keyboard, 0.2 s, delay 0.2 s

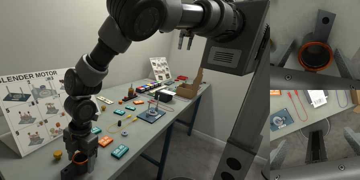R 343 18 1051, 0 100 0, 73 0 69, 110. L -139 418 398, 1 100 0, 87 0 -48, 82. Base. Camera 447, 4 32 95, 99 -11 0

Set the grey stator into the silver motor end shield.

L> x40
